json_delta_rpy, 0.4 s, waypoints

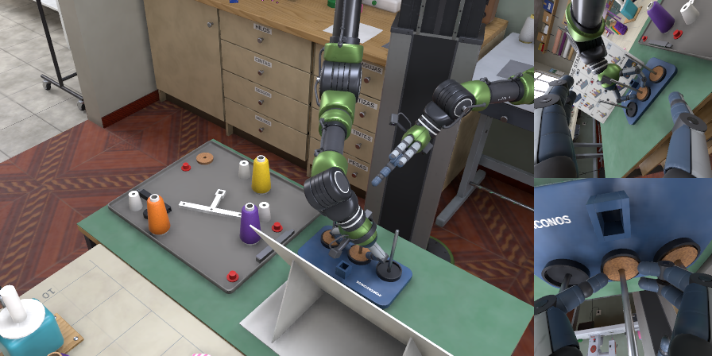R 517 -51 856, -37 6 -93, -37 -93 8, 37, tips 0 -27 129, 12 26 130, -12 27 131. L 376 -32 998, 87 -41 -28, -42 -30 -86, 126, tips 0 75 145, 12 -74 147, -12 -74 147. Base. Camera 1405 45 1787, -73 -27 -63, -35 94 0

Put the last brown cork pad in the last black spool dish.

{"right": {"position": {"x": 20.3, "y": -9.8, "z": 122.6}, "rotation": {"roll": 0.0, "pitch": -0.2, "yaw": -0.7}, "grip": 0.45, "thumb": {"thumb_x": 0.0, "thumb_y": -10.5, "thumb_z": 6.0}, "index": {"index_x": 0.0, "index_y": 10.1, "index_z": 6.1}, "middle": {"middle_x": 0.0, "middle_y": 10.1, "middle_z": 5.0}}, "left": {"position": {"x": -0.2, "y": -0.1, "z": 0.1}, "index": {"index_x": 0.0, "index_y": -0.1, "index_z": 0.0}, "middle": {"middle_x": 0.0, "middle_y": -0.1, "middle_z": 0.0}}}
